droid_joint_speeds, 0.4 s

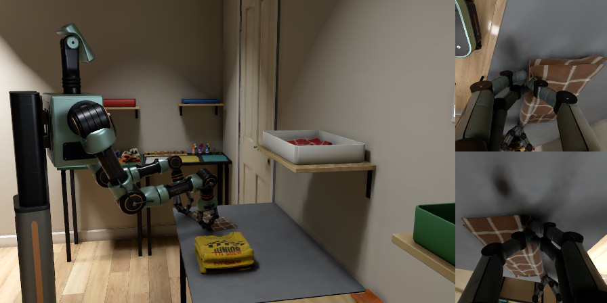R joints 19 -9 83 7 -91 -170, 556 -111 790, 17 27 -95, -98 14 -13, 0, tips 0 -5 145, 12 7 145, -12 3 147. L joints 18 -9 83 7 -91 -171, 555 114 790, 17 -27 -95, 98 14 14, 0, tips 0 1 145, 12 -14 144, -12 -6 148. Torso joints 723. Base. Camera -173 -1594 1413, 48 86 -18, 87 -48 1

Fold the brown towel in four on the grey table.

[0.01, 0.00, -0.02, 0.00, 0.01, 0.00, 1.00, 0.000, 0.000, 0.000, 0.000, 0.000, 0.000, 0.000, 0.000, 0.000, 0.01, 0.00, -0.02, 0.00, 0.01, 0.00, 1.00, 0.000, 0.000, 0.000, 0.000, 0.000, 0.000, 0.000, 0.000, 0.000, 0.000, -0.071, 0.000, 0.000]
